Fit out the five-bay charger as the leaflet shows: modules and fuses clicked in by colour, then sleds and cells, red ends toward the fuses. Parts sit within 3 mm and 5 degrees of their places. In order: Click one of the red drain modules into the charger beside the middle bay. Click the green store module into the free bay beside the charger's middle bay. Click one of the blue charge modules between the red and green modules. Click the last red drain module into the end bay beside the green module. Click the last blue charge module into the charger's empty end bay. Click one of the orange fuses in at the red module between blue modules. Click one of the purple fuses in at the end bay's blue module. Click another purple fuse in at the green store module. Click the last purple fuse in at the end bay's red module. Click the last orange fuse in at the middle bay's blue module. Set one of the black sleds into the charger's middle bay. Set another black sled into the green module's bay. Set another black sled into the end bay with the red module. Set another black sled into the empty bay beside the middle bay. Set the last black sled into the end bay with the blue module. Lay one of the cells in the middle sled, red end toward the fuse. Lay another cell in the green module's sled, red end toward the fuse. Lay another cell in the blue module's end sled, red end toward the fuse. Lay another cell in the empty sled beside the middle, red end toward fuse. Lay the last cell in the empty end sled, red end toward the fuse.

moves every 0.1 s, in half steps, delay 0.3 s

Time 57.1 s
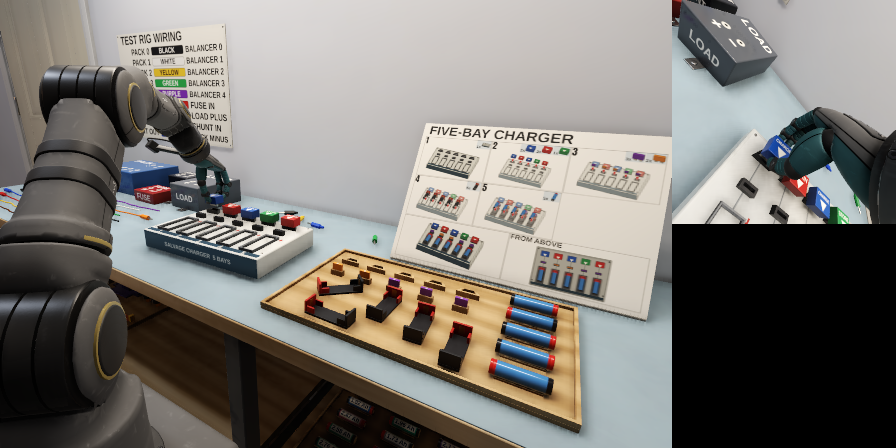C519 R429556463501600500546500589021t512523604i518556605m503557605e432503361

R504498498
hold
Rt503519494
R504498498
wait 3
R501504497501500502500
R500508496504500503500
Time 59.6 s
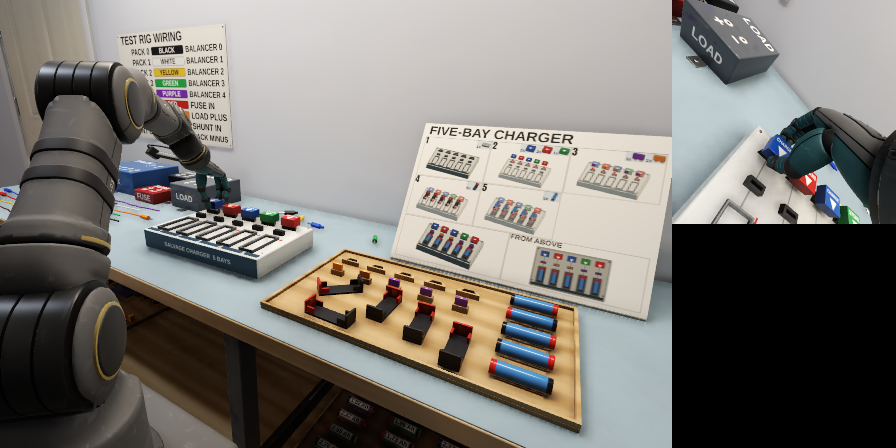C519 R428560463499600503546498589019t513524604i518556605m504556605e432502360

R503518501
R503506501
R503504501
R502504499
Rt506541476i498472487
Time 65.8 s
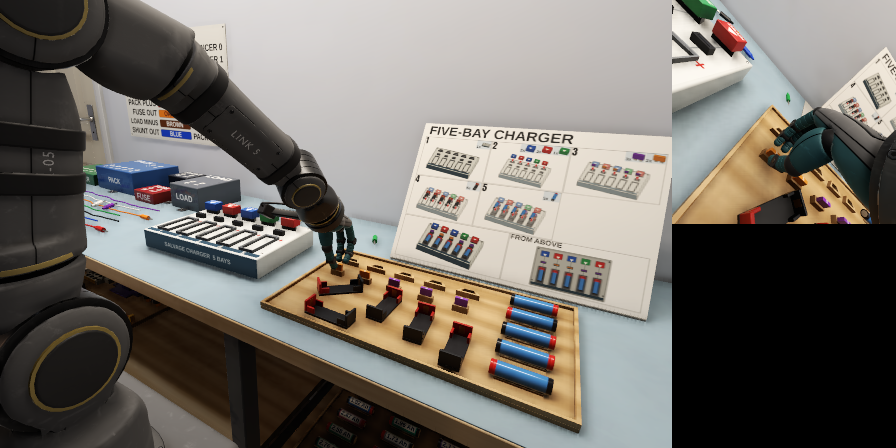C519 R502568403508599512551486585014t513526604i518552605m503553605e446484322

hold
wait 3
R501502502
hold
hold
hold
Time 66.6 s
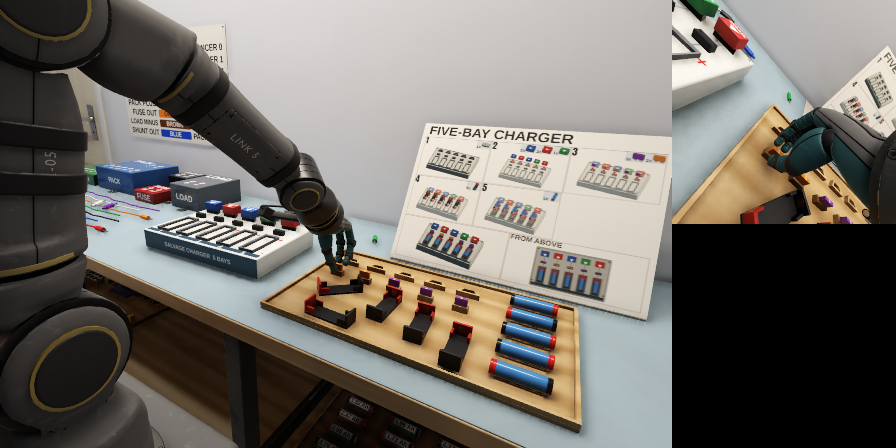C519 R502569403508599512551486585014t513526604i518552605m503553605e446484322

hold
Rt500504500i500494500m500495500
hold
Rt500504500i500494500m500495500
Rt500504500i500493500m500495500
Rt500504500m500495500
Rt500499500i500497499m500495500
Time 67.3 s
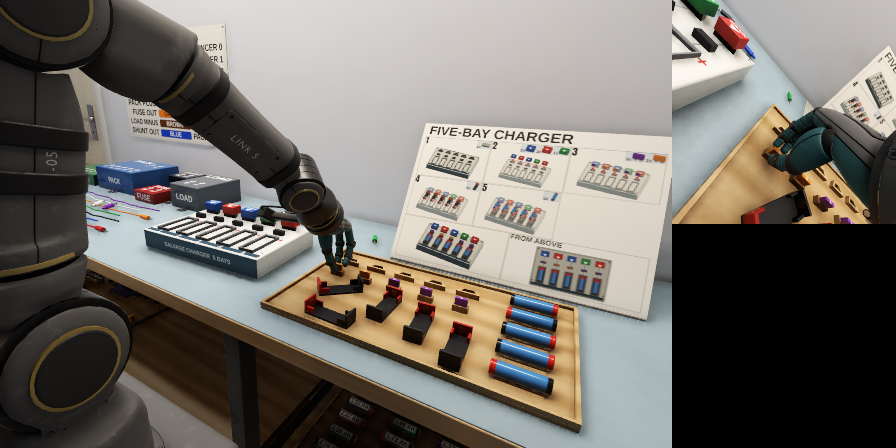C519 R502569403508599512551486585007t513529604i518548606m503549605e446484323

R500500500t500504498i500496498m500499499
Rt501511496i499493497m500499498
Rt502518494i499490496m500498498
Rt502517494i499489496m501496498
R501488502
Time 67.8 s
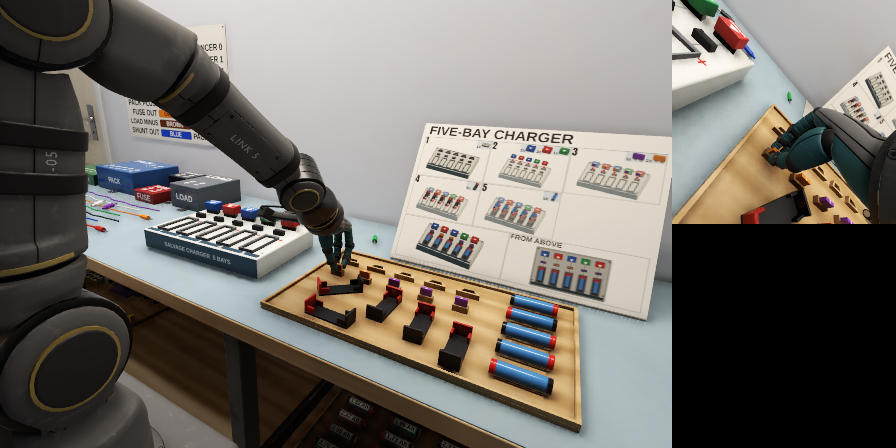C519 R502569403508599512551486585002t513529604i518544605m503545605e446484323

R501468502i499488495
R491440513501498502500m500495497
R474416535
R453410558500498500500
R431420582499498498500
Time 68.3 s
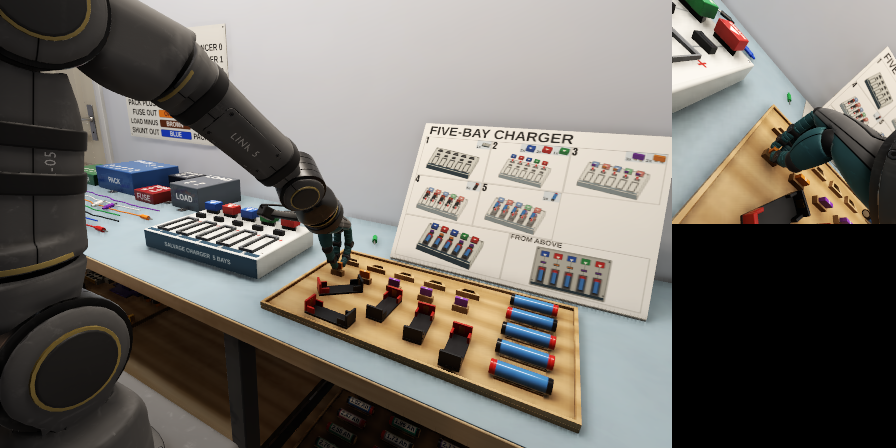C519 R502567403508599512551486585000t513532604i520543606m504546605e445484321

R413440595501498497500
R399458604502496499500
R390474602502496499500
R383484599502496499500
R375492591502496499500
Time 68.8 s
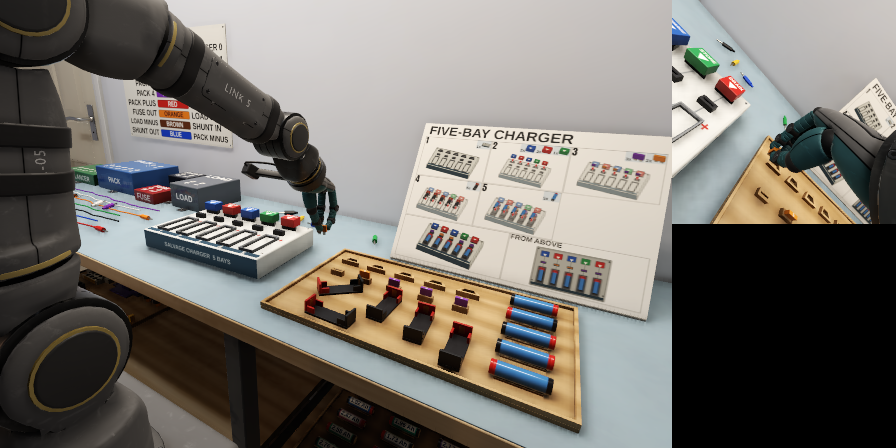C519 R491552416508599512549486586000t513532604i520543605m504546605e443484321

R370496585t503516494m500494497
R365498579503496501500
R361498572
R360504563502496499500
R357510554502496499500
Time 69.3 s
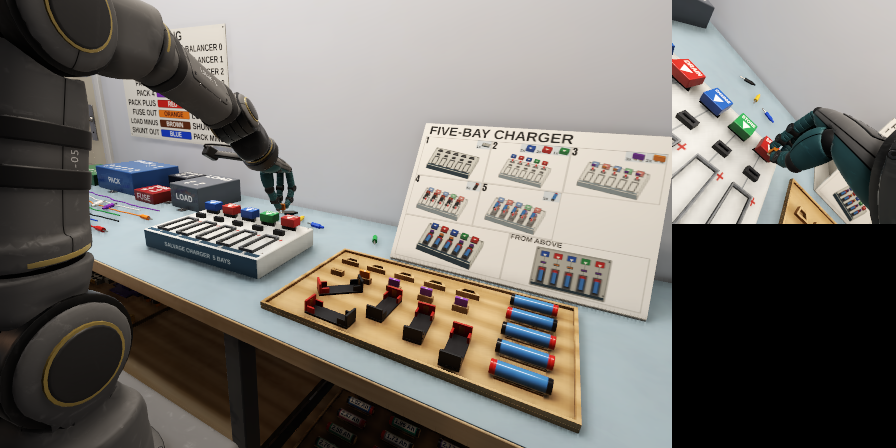C519 R468550434508599512547485587000t513532604i520543605m504546605e443486331

R372524542502496499500
R401542530
R437546517t504516494i496489495
R469534509502498499500
hold
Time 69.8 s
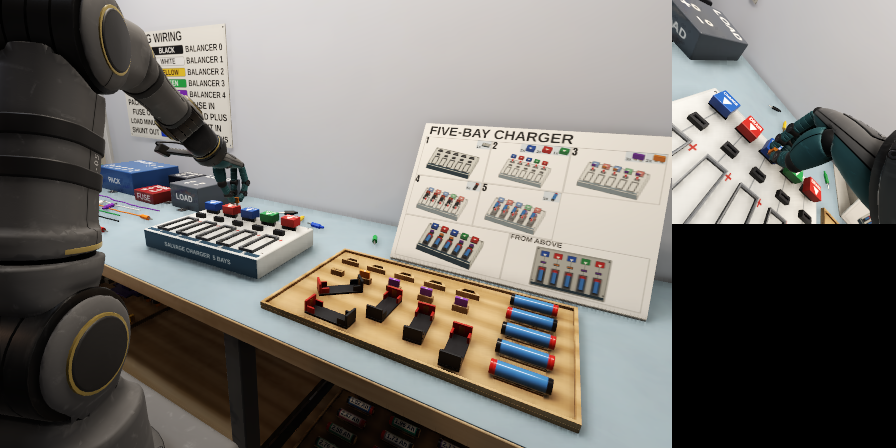C519 R441552445508599513545484588000t513532604i520543605m503546605e440489341

hold
Ri501489496m500497499
hold
hold
Ri499487494
